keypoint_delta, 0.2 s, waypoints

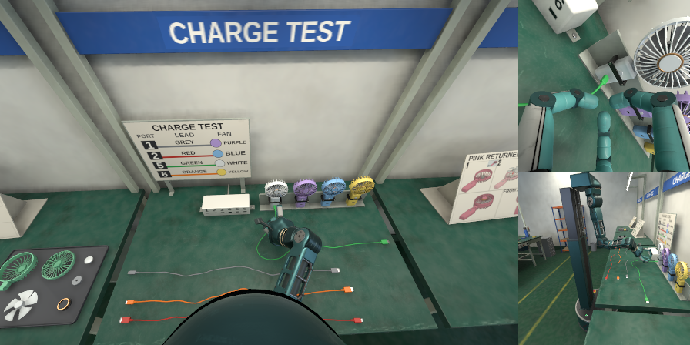R 78 729 426, 0 54 84, 85 -44 28, 18, tips 0 -17 136, 15 9 137, -15 9 136. Base. Head -3 48. Camera 795, 0 74 67, 100 0 0

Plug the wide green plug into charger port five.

R519497492515505498526504493t500500500i500500500m500500500 B500500500
